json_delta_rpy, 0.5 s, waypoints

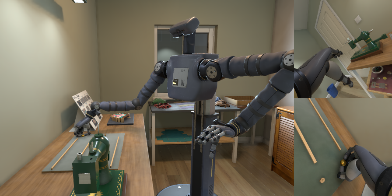R 598 -426 5, 0 1 -100, 100 -1 0, 14, tips 17 26 106, 18 66 107, 7 43 74, -10 40 66, -21 39 59. L 337 379 152, 72 0 -70, -70 0 -72, 96, tips 15 12 123, 21 -106 124, 4 -106 125, -13 -107 122, -28 -104 102. Base. Camera 900 829 459, -54 -83 -16, -83 55 -1

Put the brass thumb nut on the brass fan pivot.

{"right": {"position": {"x": 0.1, "y": 0.0, "z": -1.0}, "grip": 0.05, "thumb": {"thumb_x": -0.1, "thumb_y": 4.1, "thumb_z": -0.4}, "index": {"index_x": 0.0, "index_y": -6.6, "index_z": 0.6}, "middle": {"middle_x": 0.0, "middle_y": 0.0, "middle_z": 0.1}, "ring": {"ring_x": 0.0, "ring_y": 0.0, "ring_z": 0.1}, "little": {"little_x": 0.6, "little_y": 0.2, "little_z": -0.6}}, "left": {"position": {"x": 0.2, "y": 0.0, "z": 0.0}}, "base": {"forward": 0.1, "left": -0.2, "turn_left": 0.0}}
